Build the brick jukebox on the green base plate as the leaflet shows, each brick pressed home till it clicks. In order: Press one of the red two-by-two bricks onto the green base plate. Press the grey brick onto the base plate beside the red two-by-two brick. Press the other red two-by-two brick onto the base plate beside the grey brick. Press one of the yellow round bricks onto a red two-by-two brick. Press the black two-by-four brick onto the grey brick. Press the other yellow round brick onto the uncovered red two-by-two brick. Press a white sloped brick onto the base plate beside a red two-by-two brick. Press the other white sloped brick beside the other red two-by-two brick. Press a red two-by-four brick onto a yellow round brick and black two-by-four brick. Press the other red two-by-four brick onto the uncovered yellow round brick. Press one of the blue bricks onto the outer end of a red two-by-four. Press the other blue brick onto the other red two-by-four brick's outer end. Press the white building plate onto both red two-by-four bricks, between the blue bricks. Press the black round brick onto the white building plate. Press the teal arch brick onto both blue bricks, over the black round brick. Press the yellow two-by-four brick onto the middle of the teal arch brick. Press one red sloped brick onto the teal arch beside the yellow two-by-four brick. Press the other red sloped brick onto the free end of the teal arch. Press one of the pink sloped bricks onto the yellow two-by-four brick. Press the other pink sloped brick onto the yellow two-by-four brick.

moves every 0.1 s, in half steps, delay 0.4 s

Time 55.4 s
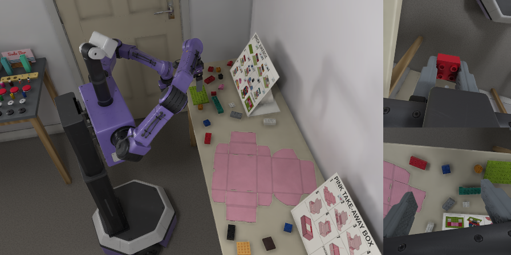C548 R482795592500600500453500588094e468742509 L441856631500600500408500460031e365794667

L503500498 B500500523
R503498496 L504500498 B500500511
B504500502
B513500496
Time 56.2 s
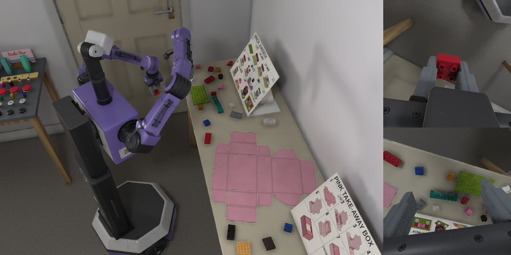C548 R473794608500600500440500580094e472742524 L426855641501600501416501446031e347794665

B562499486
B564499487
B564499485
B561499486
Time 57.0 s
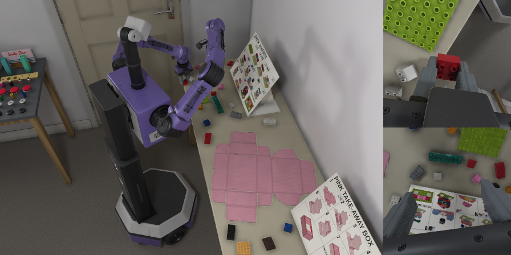C548 R518795628500600500446500584094e510742544 L474856664500600500412500453031e396794694

B511500497
hold
hold
L500500486500502500500 B500500500
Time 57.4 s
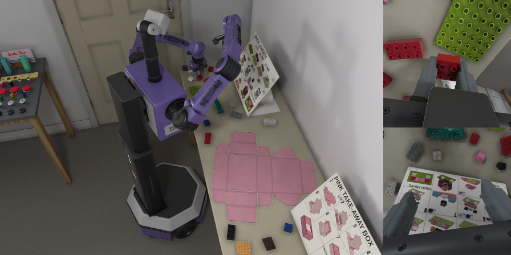C548 R534795634500600500448500586094e523742550 L491856671500600500411500455031e413794703

L506504472500506500500
L514510444500514500500
L516512417500520500500
L518512391500526500500e576512492
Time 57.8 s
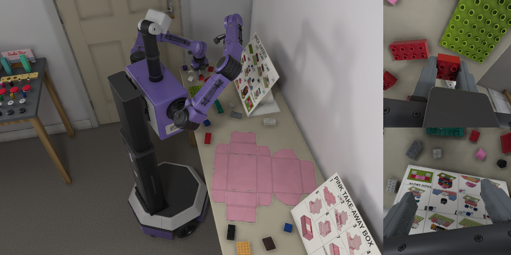C548 R533795633500600500449500586094e524742550 L490855670500600500410501456031e414794703

L521516380500528500500
L522524382500528500500
L519530393500526500500
L512534421499518498500
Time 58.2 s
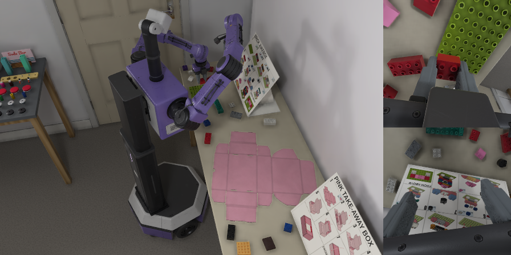C548 R534795634500600500449500586094e524742550 L493857659500600501406500465031e422794703

L505532452497512499500
L503524479
hold
L502506499500500500500
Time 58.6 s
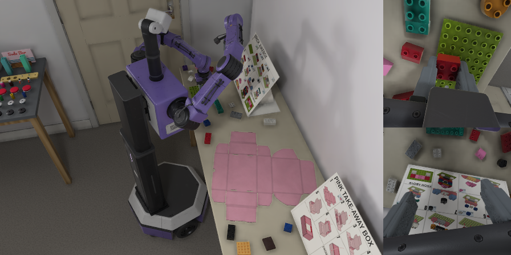C548 R534795634500600500449500586094e524741550 L496862641500600501402500479031e437797699

hold
L499500498
hold
hold
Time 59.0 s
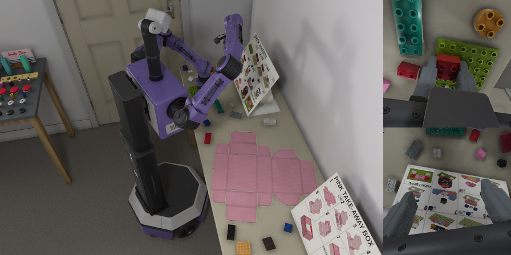C548 R534795634500600500449500586094e524741550 L497865639500600500402500481031e439799698

hold
L493500500e494510502
L487500499e490508504
L483502496
L482502495
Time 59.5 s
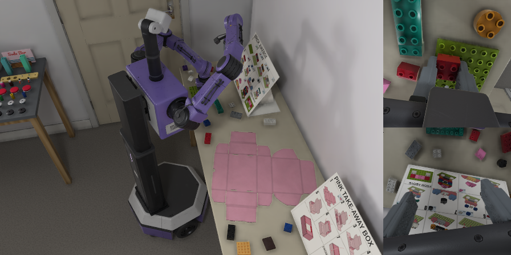C548 R534795634500600500449500586094e524741550 L497865638500600500402500481031e439798698

L487504494
L493504497
L497506499
L500506500
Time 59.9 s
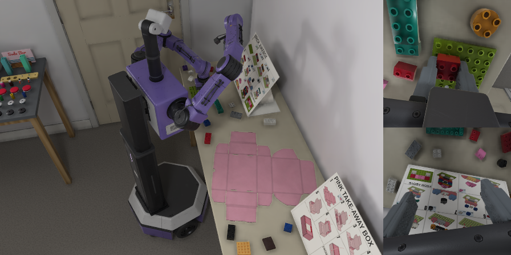C548 R534795634500600500449500586094e524742550 L495865638500600500402500481031e438800699

L500508500
L500508500
L500510500
L500516500
